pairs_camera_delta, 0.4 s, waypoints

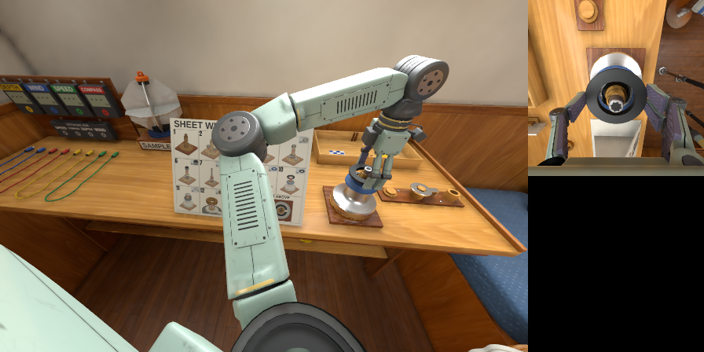R 295 -8 507, 0 74 67, -10 67 -74, 90. Base. Camera 1338, 0 -74 -67

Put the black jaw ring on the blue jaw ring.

position x=+0 y=+13 z=+12 rotation rx=+0.1 ry=+0.2 rz=-0.3 grip=-6 | base forward=+0 left=+0 turn_left=+0.0
